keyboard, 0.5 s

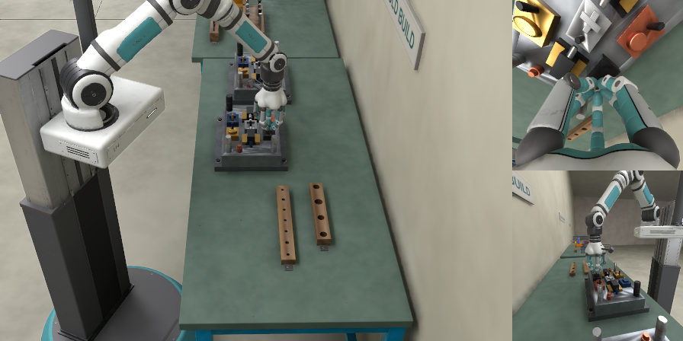R 59 1189 1666, -2 100 -2, 97 2 -23, 11, tips 0 -13 146, 11 -3 147, 7 11 146, -8 11 146, -14 -4 146. Base. Camera 2164, 1 64 77, 100 -1 0

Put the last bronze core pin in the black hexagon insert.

> a42 r60 s59 i1 z36 thumb 0 -14 1 index 12 -4 0 middle 8 10 0 ring -7 10 1 little -11 -4 1
